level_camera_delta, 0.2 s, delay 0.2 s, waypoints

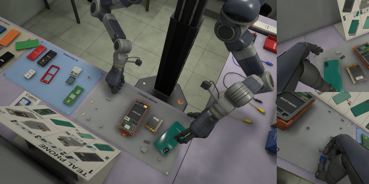R -61 885 507, 12 99 -7, -50 0 -86, 11, tips 17 28 106, 17 66 107, 7 43 74, -10 41 66, -21 39 59. L 215 715 246, -35 91 20, 51 0 86, 96, tips 15 12 123, 23 -106 124, 6 -106 125, -10 -40 66, -22 -39 60. Base. Camera 880, 4 87 49, 100 -5 0

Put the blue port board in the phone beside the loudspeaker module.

R499502500500500500501t500499500i501500500m500500500r500500500l500500500 L500500500501500500500t500500500i499500500m500500500r500500500l500500500 B500500500
